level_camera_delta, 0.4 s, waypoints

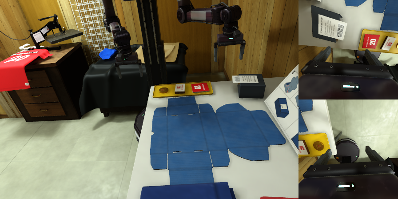R -175 472 1003, 0 100 0, -99 0 10, 110. L 337 431 960, 0 100 0, -99 0 10, 110. Base. Camera 1405, -8 54 84, 99 15 0

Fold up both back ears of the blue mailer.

R499500500500500500500 L499500500500500500500 B541419587
